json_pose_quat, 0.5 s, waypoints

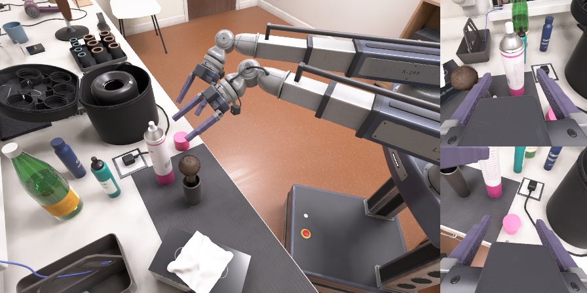R 784 -3 926, 36 65 -67, 87 -49 0, 80. L 750 144 978, 66 60 -46, 67 -74 0, 80. Camera 548 601 1474, 13 -63 -76, -97 -23 2
{"right": {"position": [0.784, -0.003, 0.926], "rotation": [0.205, -0.790, -0.460, -0.350], "gripper": 0.080}, "left": {"position": [0.750, 0.144, 0.978], "rotation": [0.189, -0.795, -0.308, -0.486], "gripper": 0.080}}

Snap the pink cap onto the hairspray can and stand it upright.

{"right": {"position": [0.784, -0.002, 0.832], "rotation": [0.206, -0.787, -0.460, -0.355]}, "left": {"position": [0.752, 0.146, 0.885], "rotation": [0.192, -0.790, -0.306, -0.494]}}
